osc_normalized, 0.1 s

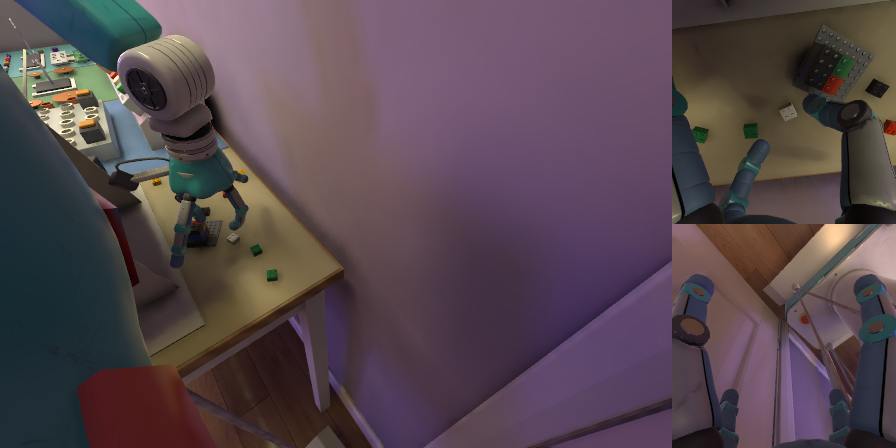R 122 -222 671, -1 0 -100, 0 100 0, 126, tips 0 -73 123, 72 0 123, 0 72 123, -72 0 123. L 218 430 868, -3 6 -100, -54 84 7, 43, tips 0 29 126, 96 0 108, 0 -27 123, -96 0 109. Base. Head 47 45. Camera 131 59 1187, 48 52 -71, 73 -68 0

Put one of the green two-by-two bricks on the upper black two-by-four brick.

[0.000, 0.000, 0.000, 0.000, 0.000, 0.000, -1.00, 0.000, 0.000, 0.000, 0.000, 0.000, 0.000, 0.000, 0.000, 0.000, 0.000, 0.000, 0.000, 0.038, -0.055, -0.034, -0.020, -0.002, -0.208, 0.54, 0.000, 0.000, 0.000, 0.000, 0.000, 0.000, 0.000, 0.010, 0.000, 0.000, 0.000, 0.000, 0.000, 0.000, 0.000, 0.000, 0.000]
